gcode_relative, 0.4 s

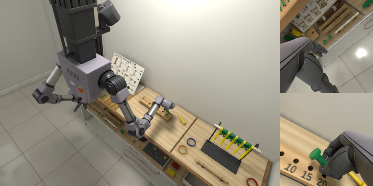R 488 -375 913, 7 19 -98, 100 -1 6, 11, tips 15 32 124, 21 58 125, 5 57 126, -12 43 56, -28 40 51. L 45 295 731, -39 6 -92, -92 4 39, 96, tips 15 12 123, 26 -105 124, 5 -106 125, -16 -106 122, -40 -102 103. Base. Camera -468 -768 2012, 59 43 -69, 64 -76 7

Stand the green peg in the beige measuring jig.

T1 G91 G1 X5.2 Y109.8 Z16.9 A19.3 B0.5 C-4.6 S0.0
